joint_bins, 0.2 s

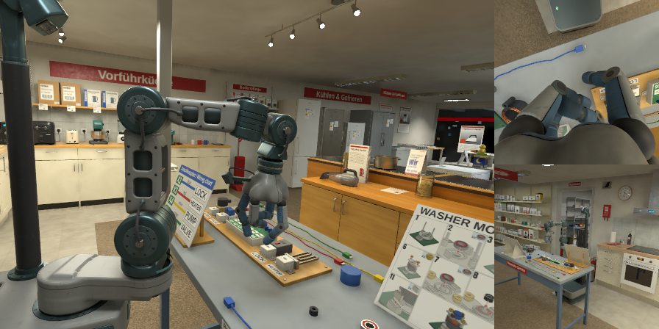R joints 24 -3 -8 110 -22 84 -32, 461 -121 199, -9 8 -99, 84 54 -3, 0, tips 0 21 129, 26 0 158, 0 -19 96, -26 0 158. Torso joints 555. Base. Camera 147 -696 467, 43 89 -15, 90 -43 5

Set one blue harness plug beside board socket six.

124 151 133 136 109 120 164 0 128 128 128 128 128 128 128 128 128 128 128 128 128 128 128 128
